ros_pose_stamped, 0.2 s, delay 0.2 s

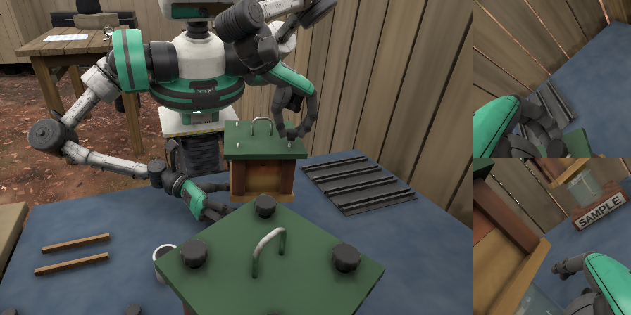R 468 -3 58, 17 96 -21, 98 -17 0, 96, tips 15 -12 123, 24 105 124, 6 106 125, -10 40 66, -21 39 59. L 538 88 270, 1 0 -100, -9 -100 0, 19, tips 15 -31 124, 24 -65 125, 6 -65 125, -10 -43 56, -22 -42 51. Base. Camera 994 -168 513, -82 26 -51, 30 95 0
right_pose: {position: {x: 0.4680, y: -0.0034, z: 0.0583}, orientation: {x: -0.594, y: -0.501, z: -0.483, w: 0.403}}
right_gripper: {position: 0.0960}
right_thumb: {thumb_x: 0.0149, thumb_y: -0.0121, thumb_z: 0.1230}
right_index: {index_x: 0.0238, index_y: 0.1055, index_z: 0.1244}
right_middle: {middle_x: 0.0061, middle_y: 0.1060, middle_z: 0.1251}
right_ring: {ring_x: -0.0097, ring_y: 0.0405, ring_z: 0.0656}
right_little: {little_x: -0.0214, little_y: 0.0390, little_z: 0.0594}
left_pose: {position: {x: 0.5384, y: 0.0885, z: 0.2699}, orientation: {x: 0.999, y: -0.043, z: 0.003, w: 0.002}}
left_gripper: {position: 0.0191}
left_thumb: {thumb_x: 0.0154, thumb_y: -0.0306, thumb_z: 0.1243}
left_index: {index_x: 0.0239, index_y: -0.0648, index_z: 0.1247}
left_middle: {middle_x: 0.0059, middle_y: -0.0646, middle_z: 0.1252}
left_ring: {ring_x: -0.0099, ring_y: -0.0432, ring_z: 0.0558}
left_little: {little_x: -0.0217, little_y: -0.0415, little_z: 0.0512}
base: {forward: 0.0000, left: 0.0000, turn_left: 0.000}

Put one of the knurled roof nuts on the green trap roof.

right_pose: {position: {x: 0.4712, y: 0.0172, z: 0.0583}, orientation: {x: -0.594, y: -0.501, z: -0.483, w: 0.403}}
right_thumb: {thumb_x: 0.0150, thumb_y: -0.0118, thumb_z: 0.1233}
right_index: {index_x: 0.0238, index_y: 0.1057, index_z: 0.1245}
right_middle: {middle_x: 0.0061, middle_y: 0.1061, middle_z: 0.1251}
right_ring: {ring_x: -0.0097, ring_y: 0.0407, ring_z: 0.0648}
right_little: {little_x: -0.0212, little_y: 0.0393, little_z: 0.0587}
left_pose: {position: {x: 0.5385, y: 0.0886, z: 0.2700}, orientation: {x: 0.999, y: -0.043, z: 0.003, w: 0.002}}
left_gripper: {position: 0.0045}
left_thumb: {thumb_x: 0.0156, thumb_y: -0.0426, thumb_z: 0.1207}
left_index: {index_x: 0.0232, index_y: -0.0602, index_z: 0.1233}
left_middle: {middle_x: 0.0057, middle_y: -0.0568, middle_z: 0.1223}
left_ring: {ring_x: -0.0101, ring_y: -0.0435, ring_z: 0.0556}
left_little: {little_x: -0.0213, little_y: -0.0415, little_z: 0.0513}
base: {forward: 0.0001, left: 0.0001, turn_left: 0.000}
